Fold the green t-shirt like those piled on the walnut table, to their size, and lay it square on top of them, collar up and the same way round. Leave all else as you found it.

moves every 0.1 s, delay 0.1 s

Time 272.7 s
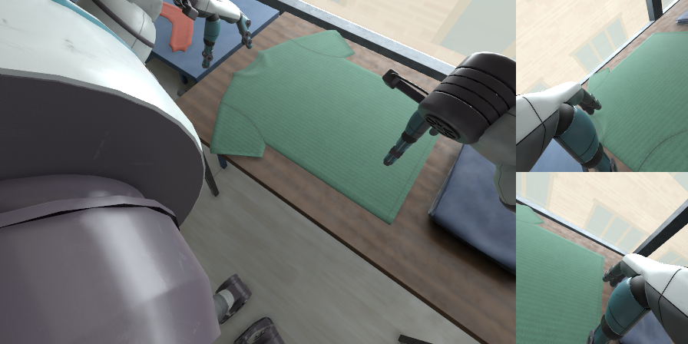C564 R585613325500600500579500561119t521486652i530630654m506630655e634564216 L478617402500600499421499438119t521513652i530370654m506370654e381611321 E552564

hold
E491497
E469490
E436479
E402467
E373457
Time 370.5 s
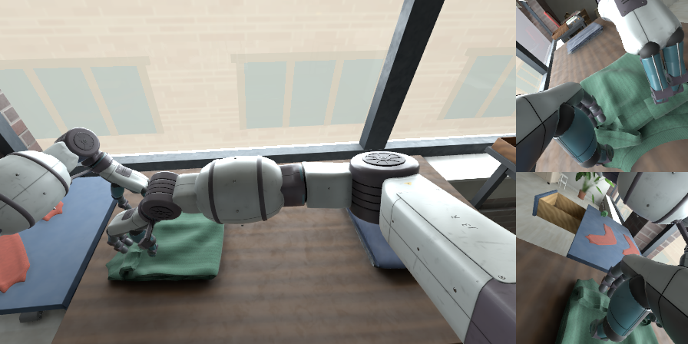C540 R418649344494600502403494522058t521519653i530598654m506598655e560580334 L404650383492600500401492492048t521476653i530407655m506408655e362594276 E495540

R522498510499518498500t500496500i500504500m500504500 L499499498501500494500t500502500i500499500m500498500
R523499511499519498500t500499500i500501500m500501500 L498500498501500494500e496501495
R523499511500519498500t500495500i500504500m500504500 L498499498501500493500t500502500i500498500m500498500
R523498511500519498500t500499500i500501500m500501500 L498499497500500493500i500499500m500499500
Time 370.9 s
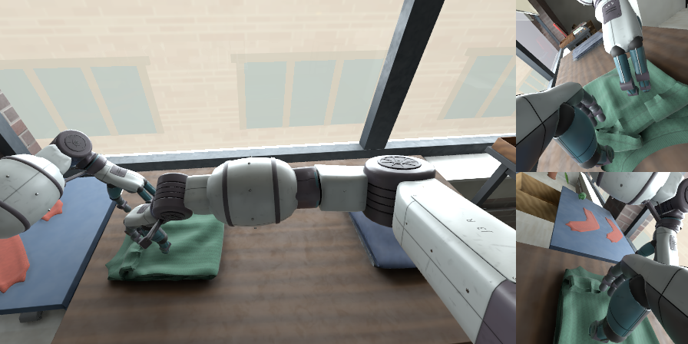C540 R427648348498600501411498546064t521516653i530601654m506601655e567582333 L404649382501600500400501492051t521478653i530406655m506406655e361595274 E495540

R522499511500519498500t501495500i500504500m500504500 L499501495500500494500t500502500i500498500m500498500
R520499511500519499500t501499500i500501500m500501500e508504496 L500501494500500494500i500499500m500499500
R518500511500518499500t500495500i500504500m500504500 L501502491501500494500t500502500i500498500m500498500
R516500510500517499500t500499500i500501500m500501500 L501503488501500494500i500499500m500499500
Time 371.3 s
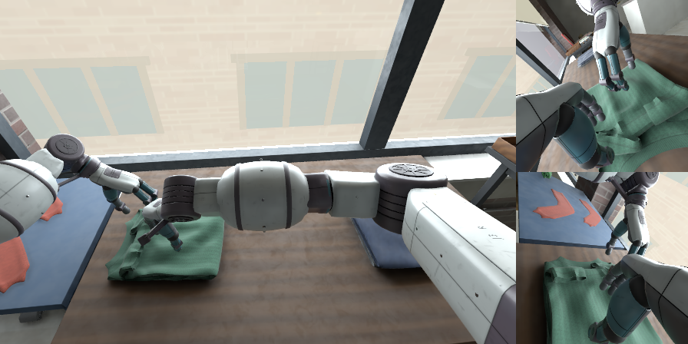C540 R437648354499600501429499571070t521513653i530604654m506604655e573585331 L404649380511599501401511492055t521479653i530405655m506404655e360596271 E495540

R515503509500518499500t500495500i500504500m500504500 L501504485500500493500t500502500i500498500m500498500
R514503510500519499500t500499500i500501500m500501500 L500504484500500493500i500499500m500499500
R514504511500520499500t500495500i500505500m500505500e497507498 L500504483501500494500t500502500i500498500m500499500
R513504511500520499500t500499500i500502500m500502500e496506499 L502505483501500494500
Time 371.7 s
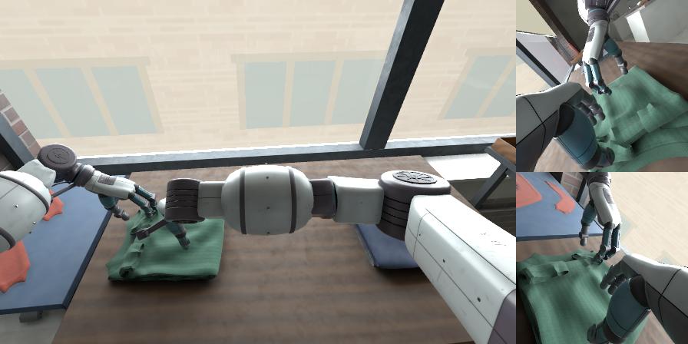C540 R443648357500600500447500585077t521509653i530606654m506606655e574588330 L405650375519598502402519492058t521481653i530403655m505402655e358599266 E495540

R512506510501519499500t500495500i500505500m500505500e494507498 L502505484500500494500t500502500i500498500m500498500
R510507508501517499500t500498500i500501500m500501500 L501505486500500495500i500499500m500499500
R508507507500514499500t500495500i500504500m500505500 L501505488500500496500t501502500i500498500m500498500
R507507506500512499500t500498500i500502500m500502500 L501506490500500496500i500499500
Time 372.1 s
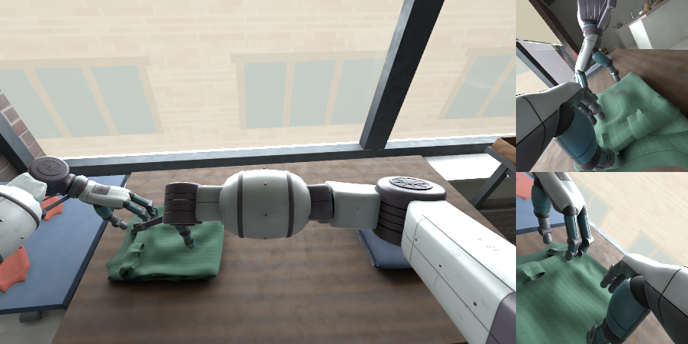C540 R448650362500600500472500596084t521506654i530611655m506610655e572591329 L406652368527596503404527492061t521483653i530401655m505401655e355601259 E495540

R505506505500509499500t500495500i500505500m500505500 L501505493500500496500t500502500i500498500m500498500
R504506502500506500500t500498500i500502500m500502500 L500506494t500501500
R503507501500504500500t500495500i500505500m500505500 L500506496500500498500t500502500i500498500m500498500
R503507501500504499500t500498500i500502500m500502500 L501506496500501498500
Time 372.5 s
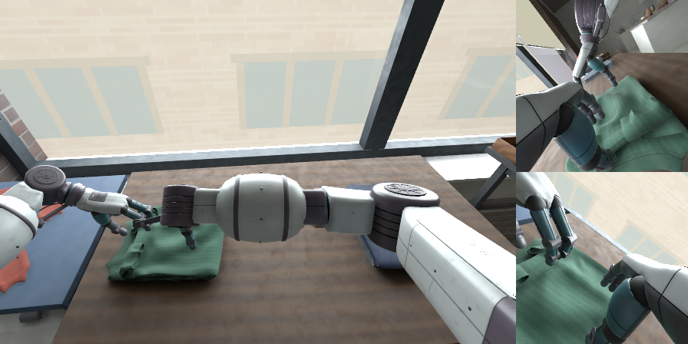C540 R450653364500600500486500599092t521502654i530614655m506615655e571594327 L406654365531595503405531492065t521484653i530400655m505399655e355603256 E495540

R502507501500503499500t500495500i500505500m500505500 L501507497t500502500
R501507501500503500500t500498500i500502500m500502500 L500507498500500499500i500499500
R500507500t500495500i500505500m500505500 L500506498t500502500i500498500m500498500
R500506500t500496500i500504500m500505500e499500500 L500506498500500499500
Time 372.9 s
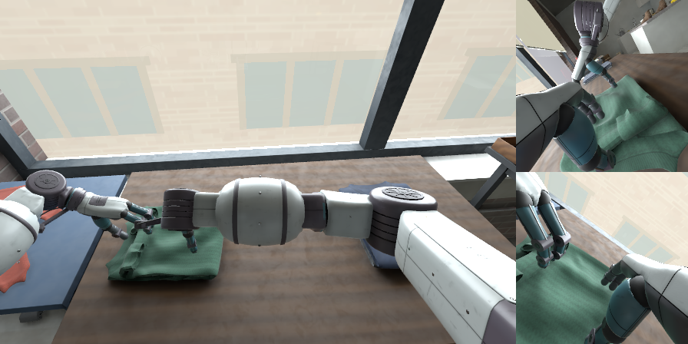C540 R451655364500600500491500600101t521497654i530619655m506619655e570596326 L407657363533594503406533492067t521486653i530398655m505398655e355604255 E495540

R500504500m500504500
hold
hold
hold
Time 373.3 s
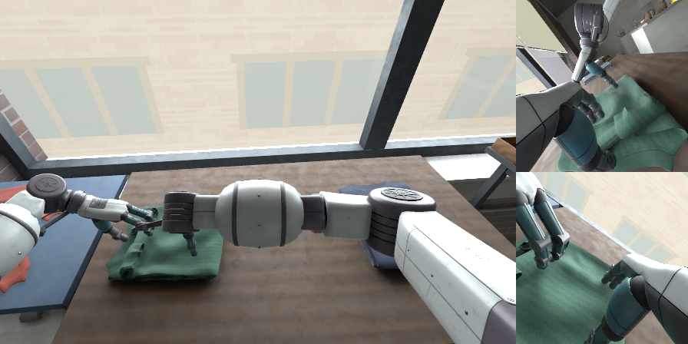C540 R451657364500600500491500600110t521493653i530623655m506623655e570596326 L407658363534594503406534492070t521487653i530397655m505397655e355605254 E495540

hold
R500502500 L500501500
R500504500500501500500
R500506500 L500502500
R500506500 L500502500
R500506500 L500503500
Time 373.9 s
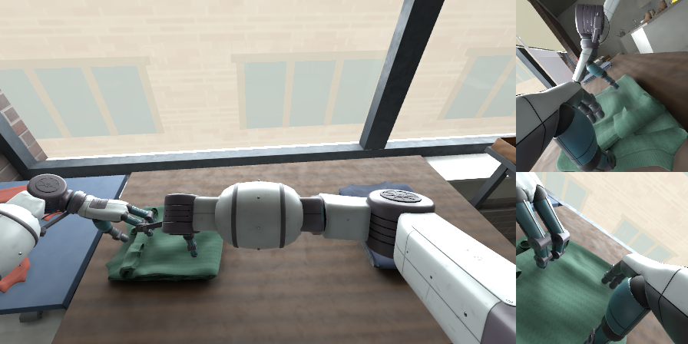C540 R451659364500600500492500600110t521493653i530623655m506623655e569597326 L407659363534594503406534492070t521487653i530397655m505397655e356605254 E495540

R500505500
hold
hold
R500500500
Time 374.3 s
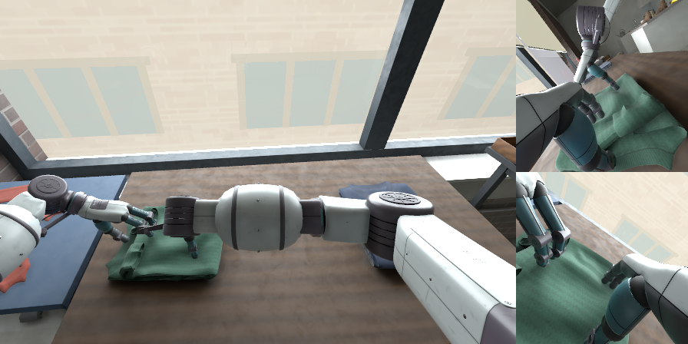C540 R451661364500600500492500600110t521493653i530623655m506623655e569598326 L407659363534594503406534492070t521487653i530397655m505397655e356605255 E495540

hold
L500501500
hold
L500502500
L500502500
L500502500
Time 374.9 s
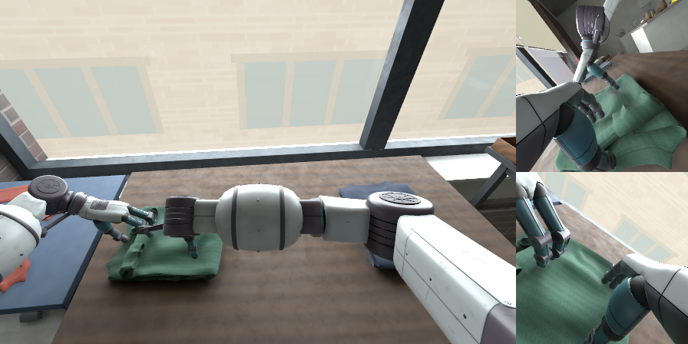C540 R451661364500600500492500600110t521493653i530623655m506623655e569598326 L407660363534594503406534492070t521487653i530397655m505397655e356605255 E495540

L500502500
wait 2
L500502500
hold
R501500500
R503500500
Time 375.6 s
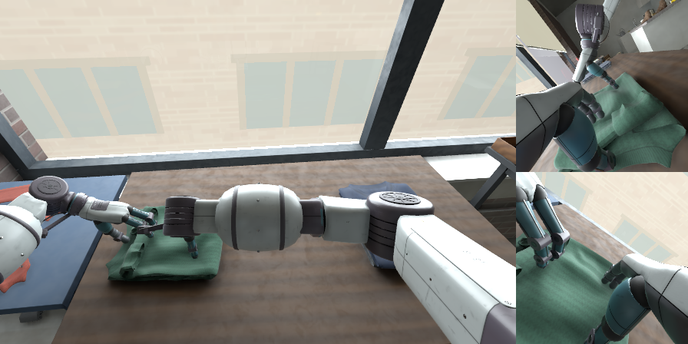C540 R451661364500600500492500600110t521493653i530623655m506623655e569598326 L407661363534594503406534492070t521487653i530397655m505397655e356606255 E495540

R505500501500501500500
R506501501
R507501501
R508500501
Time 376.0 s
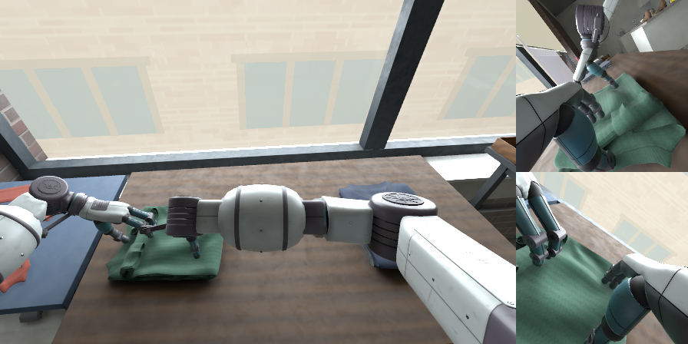C540 R453661364500600500493500600110t521493653i530623655m506623655e571598325 L407661363533594503406534492070t521487653i530397655m505397655e356606255 E495540

R509500502 Lt501501500
R508500501500501500500e507497501
R507500501
R506500501
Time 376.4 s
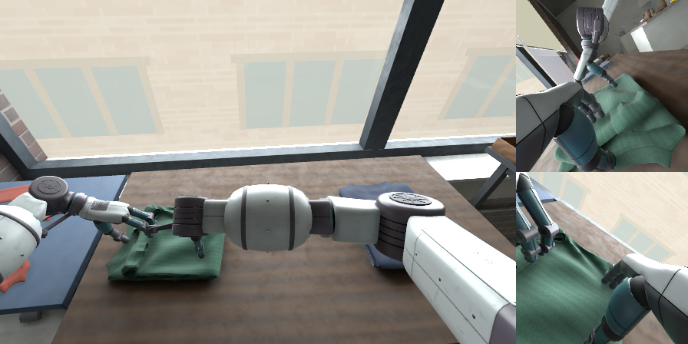C540 R457660365500600500493500600110t521493653i530623655m506623655e574598325 L407660363533594503406534492070t521487653i530397655m505397655e356606255 E495540

R506501501
R505501500
Rm500501499 Lt501502500
hold
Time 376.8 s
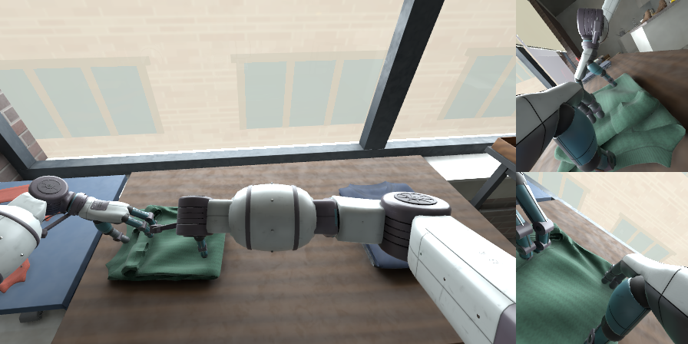C540 R459660365500600500494500600110t521493653i530623655m506623655e576598325 L407660363533594503406534492070t521487653i530397655m505397655e356606255 E495540

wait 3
R500501500
R501502500501501500500m500500501
R503503500
R504503501501501500500
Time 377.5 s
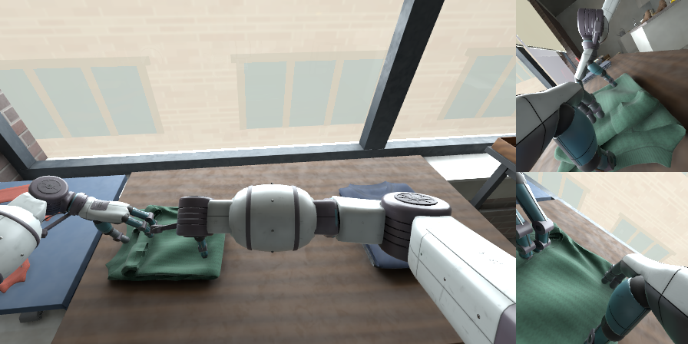C540 R459661365500600500494500600110t521493653i530623655m506624654e576598325 L407660363533594503406534492070t521487653i530397655m505397655e356606255 E495540

R505502501
R506501501500502500500
R506501501
R505501501500502500500
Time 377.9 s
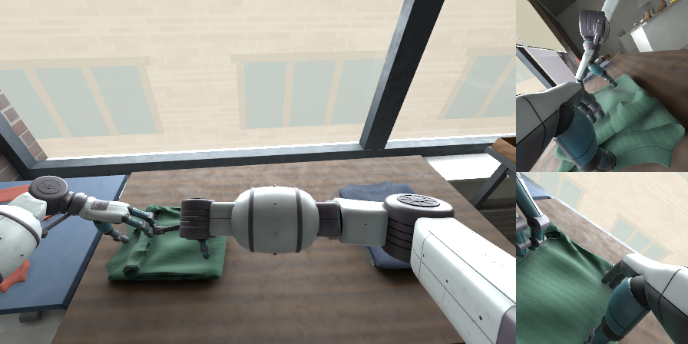C540 R461661365500600501496499600110t521493653i530623655m506624655e578598324 L407660363534594503406534492070t521487653i530397655m505397655e356606255 E495540

R504501500
R503501500500502500500i499500500m500499500
R502501500
Rt500500499
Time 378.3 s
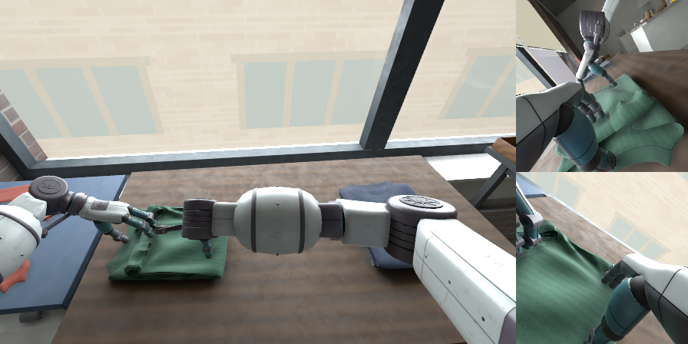C540 R463661365500600501498499600110t521493653i530623655m506624655e579599324 L407660363534594503406534492070t521487653i530397655m505397655e356606255 E495540

hold
hold
Rt500499500m499499500
hold
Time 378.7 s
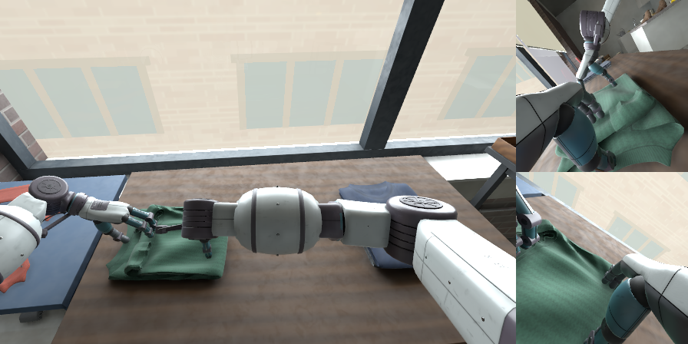C540 R463661365500600501499499600111t522492653i530623655m506623655e579599323 L407660363534594503406534492070t521487653i530397655m505397655e356606255 E495540

Lt501502501
hold
Rt499501500 L500501500
R500499501 L500500500
R500497501 L500498500
R500494500 L500495500
R500493500t499500501 L500493500t500501499
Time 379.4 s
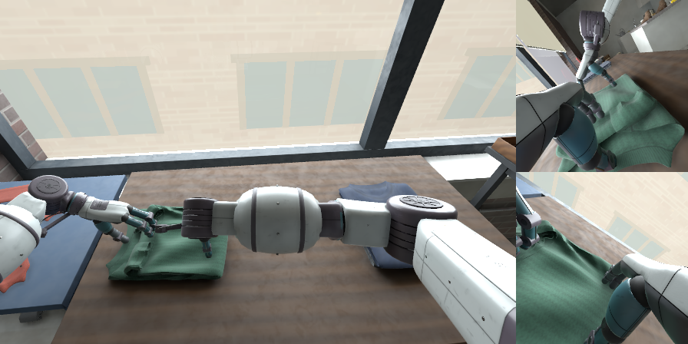C540 R463661365500600501499499600110t521493653i529623655m505623655e579599323 L407660363534594503406534492071t522488654i530397655m505397655e356605254 E495540

R500492500t500500501m500501500e500493503 L500492500t499499499
R500492500t500503500i500499500m500499500 L500492500
R500491500i500496500m500497500 L500492500
R500492500i500495500m500495500 L500493500t500499500i500501500m500502500
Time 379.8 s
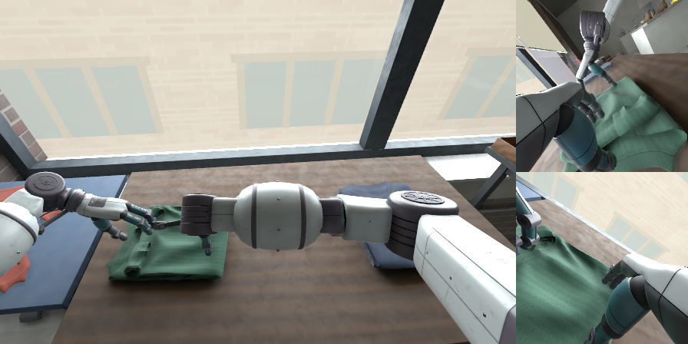C540 R463657365500600501499499600108t521494654i529622655m505623655e579597325 L407656363534594503406534492071t521488653i530397655m505397655e355605254 E495540

R500492500t500503500i500495500m500495500 L501493500500499500500t500498500m500501500
R499493499i500499500m500499500 L501493501t500492500i500505500m501503500
R498494497499502500500t500512501i500494501m500497500 L501494501500499501500t500497500i500503500
R497494495499504500500t500502500i500498500 L501493501500498502500t500498500
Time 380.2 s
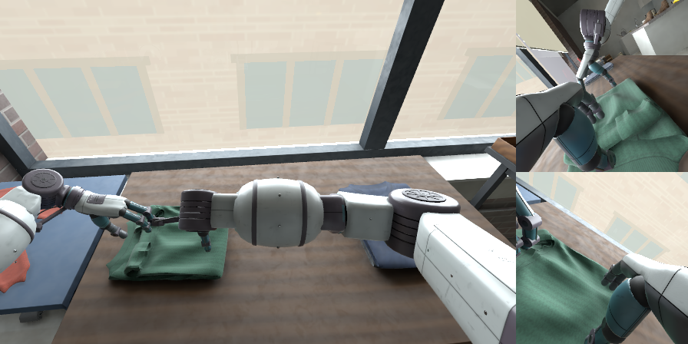C540 R463654365500600501499499600100t521498654i529617655m505618655e579596325 L407654363534594503406534491064t521484653i530399655m506398655e354604254 E495540

R496494493499506499500t500502500i500496500m500495500 L503493501500497503500t500491499i500507499m500505499
R495494491499508499500t500501499m500495500 L504494502500496504500t500498500i500503500m500503500
R493493488498510500500i500497500m500495500 L505494503499495505500t500501500i500501500m500501500
R492494486498512500500t500503500i500497500m500495500e481505501 L506494503499494506500t500495500i500504500m500503500
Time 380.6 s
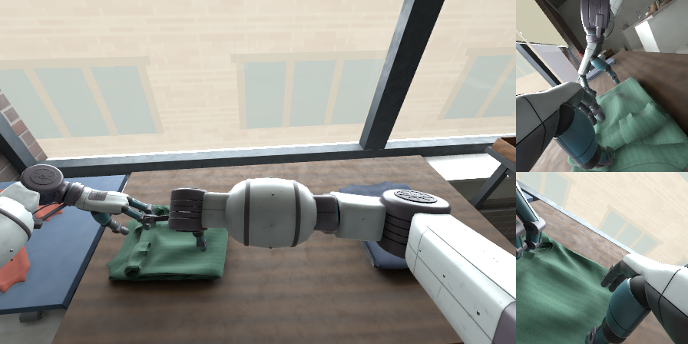C540 R461652362500600499509501600090t521503654i529613655m505613655e575597325 L408651364528596504405529487055t522479653i530404654m506402654e353602253 E495540

R491494485498514500500t500504500i500496500m500495500e478506501 L507494504499493506500t500500501i500501500m500501500
R490494483497515500500t500505500i501496500m500495500e475508499 L507495504499492507500t500496500i500504500m500504500
R489495481497516500500t500504500i501496500m500495500e473511497 L507495505498492508500t500498500i500503500m500505500
R489496480497518500500t500504500i500495500m500495500e472505500 L508495505498491509500t500495499i500503500m500501500
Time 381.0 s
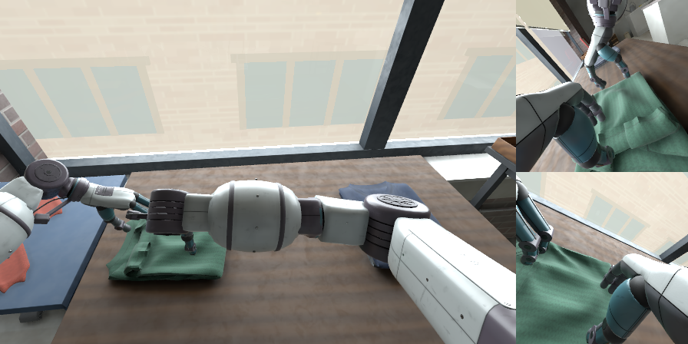C540 R457649354498600496531505595078t521508653i530608655m506606655e565601325 L411649366517599504405517475050t522477653i530407654m506406654e351598253 E495540

R488497479496518501500t500504500m500495500e473499503 L509496506498491509500t499500500i500500501m500501500
R488496479496519501500t500505500i500496500m500495500e474488507 L509496506498491509500t500498500i500502500m500503500
R488497479497519501500i500496500m500495500e475475513 L510497506497491508500t500495500i500504500m500503500
R488498479497518501500t500505500i500495500m500495500e476466517 L509498506497491508500t501484497i500511498m500506499
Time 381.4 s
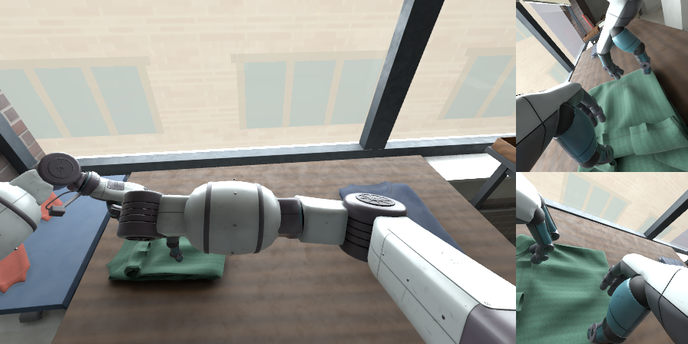C540 R452648345494599492555510583068t521513653i530603655m506600655e554597327 L414647368503600502407504462044t521474653i530410655m506409654e350596256 E495540

R489498480497518501500i500495500m500495500e478467515 L509499505497491508500t500499500i500501500m500501500
R491498481497517501500t500505500i500495500m500495500e480474510 L508498506497491508500m500501500
R491498482497516502500t500504500i500495500m500495500e482481506 L508499505496492507500
R492500483497515502500t500505500i500495500m500495500e484487504 L507500505496493507500
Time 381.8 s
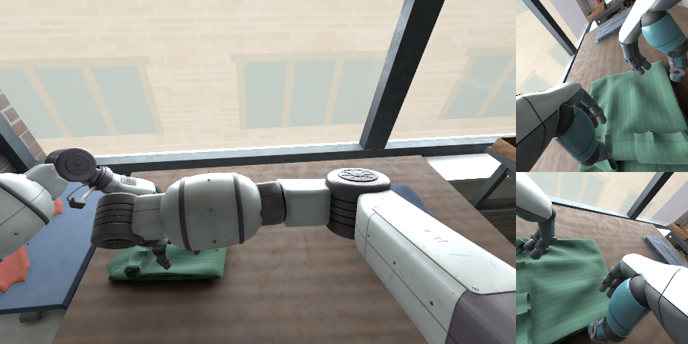C540 R448647338490599491571513569059t521517653i530598655m506595655e548588331 L416647370494600497412493452039t521471653i530412654m506411654e351595259 E495540

R492499485497513502500t500504500i500495500m500495500e486491503 L506499505497494506500
R493500488498510501500t500504500i500494500e489495501 L505499504498495505500
R496500493499506500500t500504500e493497500 L503500502499496503500
R498500497499503500500t500504500e497498500
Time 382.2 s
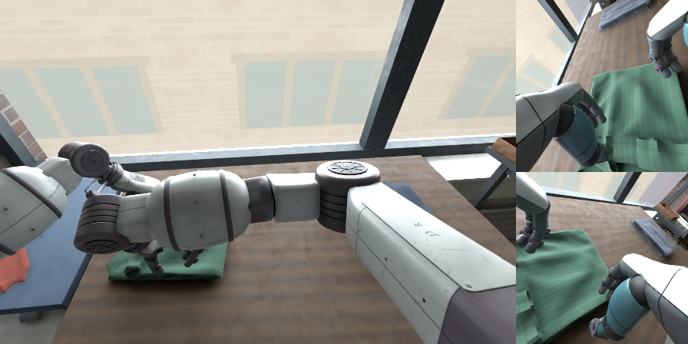C540 R445647332486599491582517555048t521522653i530591655m506589655e543584332 L418647372486599492418484446041t521473653i530411655m506411654e354594263 E495540

Rt500501500i500498500 L500500500500500500500
R500500500t500505499i500496499m500498499
Rt500502500i500500499m500501500
Rt500502500i500501500m500501500 B499503496
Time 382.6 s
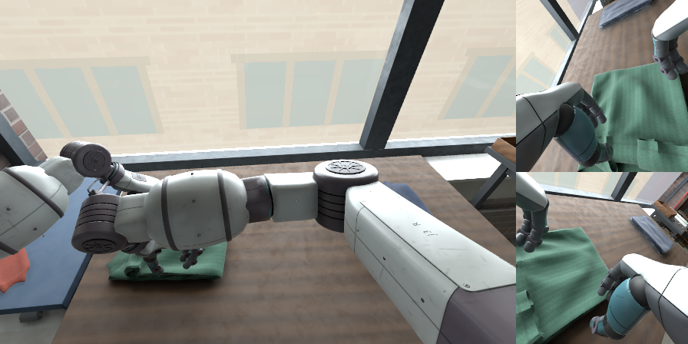C540 R445647332486598490582517554041t521526653i530587654m506588654e542584332 L418647372486599492418484445041t521473653i530411655m506411654e354594264 E495540

B498507488
B497514477
B497520468
B496525459
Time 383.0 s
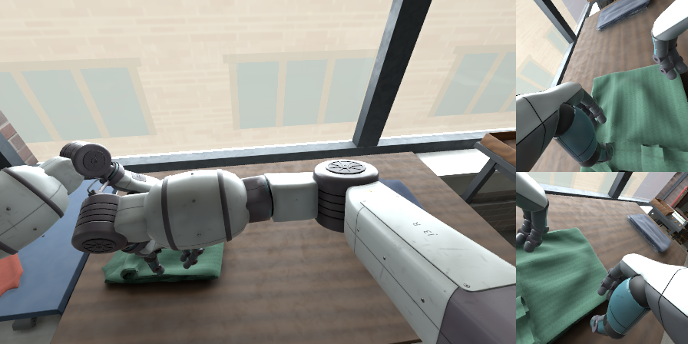C540 R445647332486598490582517554042t521527653i530589655m506590654e541584333 L418647372486599492418483445041t521473653i530411655m506411654e354594263 E495540

B495530452
B495533446
B494536442
B494537439
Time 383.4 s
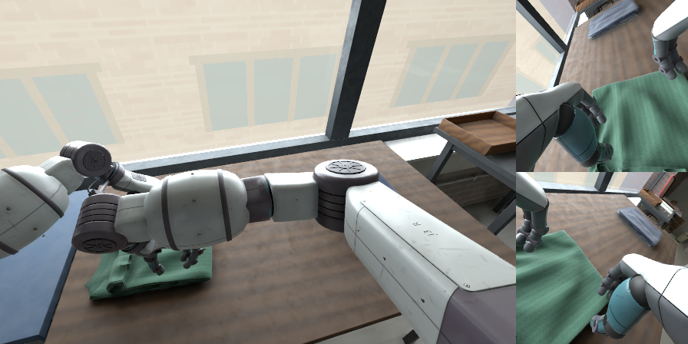C540 R445647332486598490582517554042t521527653i530589655m506590654e541584334 L418647372486599492418484445041t521473653i530411655m506411654e354594262 E495540

B494538438
L500500500 B495538439
B495537441
B495534445
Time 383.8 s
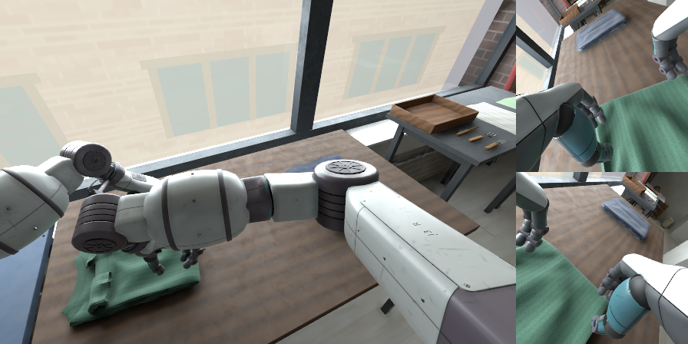C540 R445647332486598490582517554042t521527653i530589655m506590654e541584334 L418647372486599491418483445041t521473653i530411655m506411654e355594262 E495540

B495530451
B495526458
B496521466
B497515475
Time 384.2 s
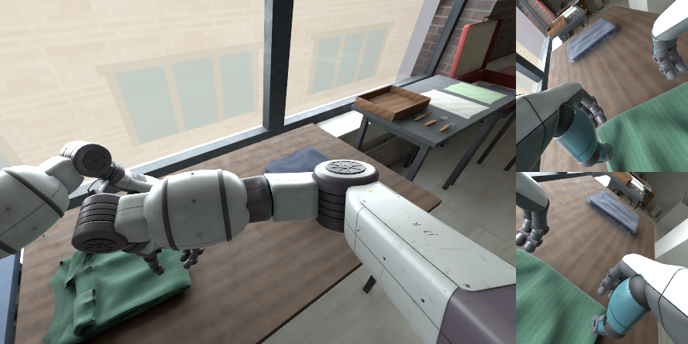C540 R445647332486598490582517554042t521527653i530589655m506590654e541584333 L418647372486599491418483445041t521473653i530411655m506411654e354594263 E495540

B498509485
hold
hold
hold
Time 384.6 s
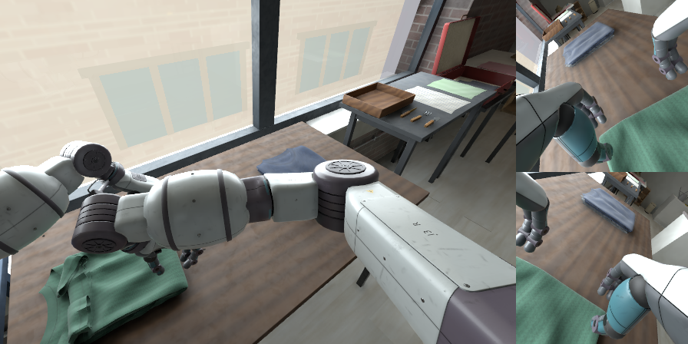C540 R445647332486598490582517554042t521527653i530589655m506590654e542584332 L418647372486599491418483445041t521473653i530411655m506411654e354594264 E495540

hold
hold
R500503500e500496501 L500504501
R500506500e500493502 L502507501
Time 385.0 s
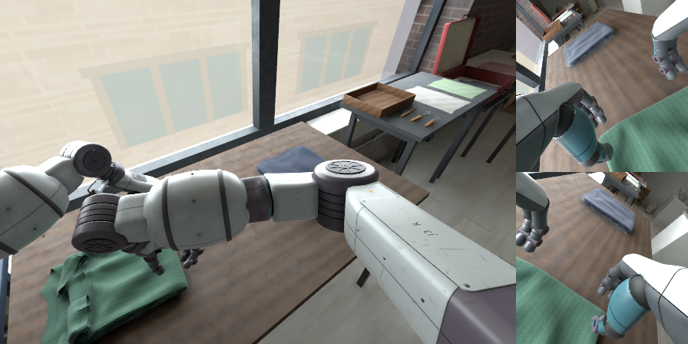C540 R445647332486598490582517554042t521527653i530589655m506590654e542584332 L418647372486599492418484445041t521473653i530411655m506411654e354594264 E495540

R501510500e499492503 L504511501
R501512500e499493503 L504513502499501500500
R501514500e499490504 L503515502
R501514501e497486504 L502515503
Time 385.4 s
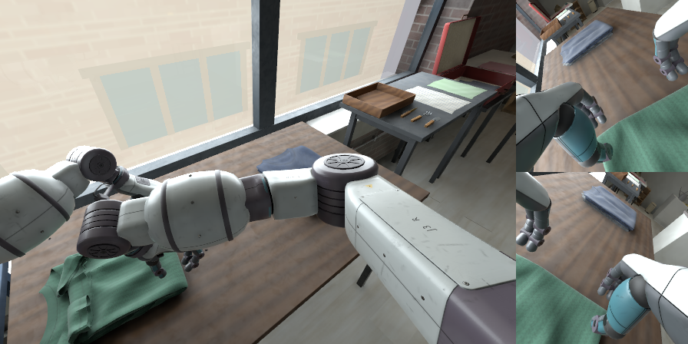C540 R445652331486598490582517554042t521527653i530589655m506590654e541579334 L420652372486599491417483446041t521473653i530411655m506411654e356596265 E495540

R501515501e498492502 L501517501
R501516500e499501499 L501516500
R501515500 L500516500
R500513500 L500513500
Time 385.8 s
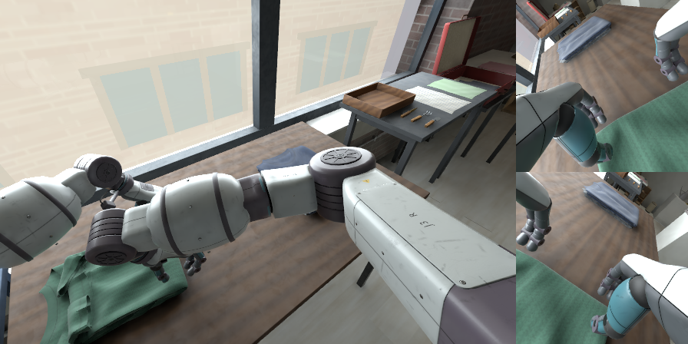C540 R445658332486599490582517554042t521527653i530589655m506590654e540578334 L420658373486599490418483446041t521473653i530411655m506411654e357598265 E495540

R500512499 L500511500
R500509499 L500509500
R500505500
hold
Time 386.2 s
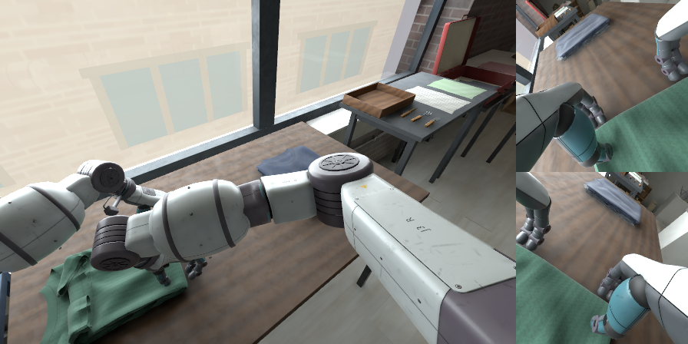C540 R445662332486598490582517554042t521527653i530589655m506590654e540581333 L420662373486599491417483446041t521473653i530411655m506411654e358600265 E495540

hold
hold
L500501500
R500501500 L500502500
R500502500 L500503500
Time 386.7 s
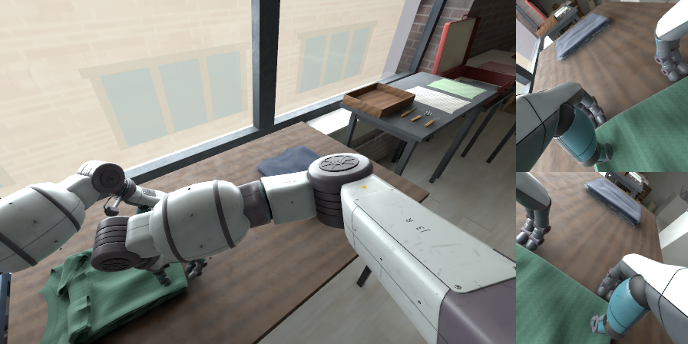C540 R445662332486598490582517554042t521527653i530589655m506590654e540581333 L420663373486599491417483446041t521473653i530411655m506411654e358600265 E495540

R499503500 L500503499
L499503499
L499504500
L499504500t500501500
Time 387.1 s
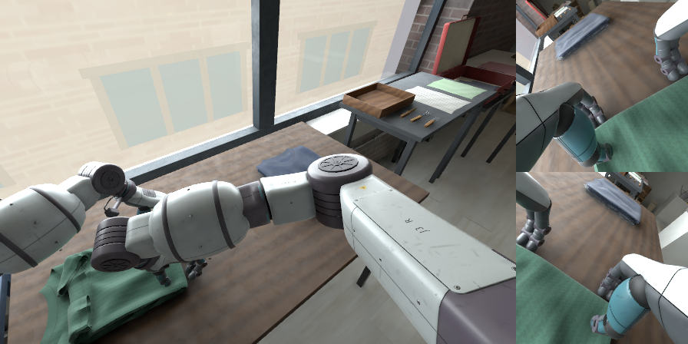C540 R445663332486599490582517554042t521527653i530589655m506590654e540581333 L420663373486599491417483446041t521473653i530411654m506411654e358601265 E495540

R500503500
L499503500i500499500
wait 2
R498502499500500500500i500501500 L498503499
R497502499501500499500 L497503499500500500500i500498501
R496502498501500498500t500503500i500498500m500497500 L496502498501500499500t500497500i500502500m500503500
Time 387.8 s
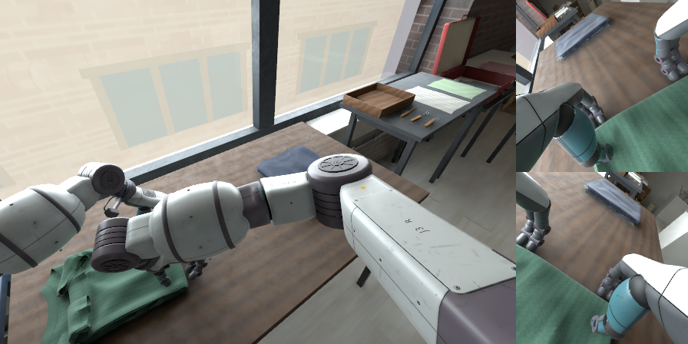C540 R445663332486599491582517554042t521527653i530589654m506590654e539581333 L420663373487599491417484446042t521473653i530411654m506411654e358601264 E495540

R496502498501500498500t500505500i500497500m500498500 L496503498501500498500i500501500m500501500
R496502498501500498500t501512498i500492499m500496499 L495503498502500498500t501490498i500506499m500503499
R496502498501500498500t502521495i500486497m500493498 L495502498502500498500t502481496i500512498m500506499
R496502498501500498500t503527492i500482495m500490497 L496502498501500498500t503473493i500518496m500509498
